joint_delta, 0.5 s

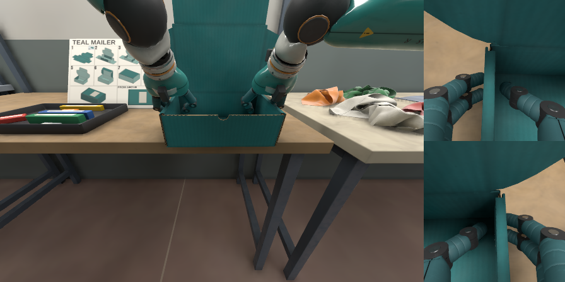R joints 80 55 -58 115 -146 81 -16, 597 -133 850, 67 2 -74, 4 -100 1, 19, tips 0 -18 145, 12 18 147, -12 18 147. L joints 137 43 -130 114 44 -52 -145, 587 95 850, 68 0 -73, 0 -100 0, 16, tips 0 15 144, 12 -18 146, -12 -17 147. Torso joints 406. Base. Head 0 28. Camera 190 0 962, 88 0 -47, 0 -100 0

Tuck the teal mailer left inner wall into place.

R499499499500499499500499t500500500i500499500m500500500 L496499500499496500502499t500500500i500501501m500500499 B500500500
